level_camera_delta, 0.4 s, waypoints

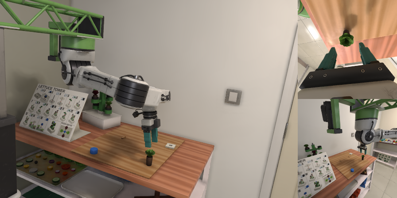R 55 441 1048, 15 99 -7, 43 0 90, 66. Base. Camera 570, 2 21 98, 100 -10 0

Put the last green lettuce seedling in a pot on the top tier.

R500507500500500500500 B500500500
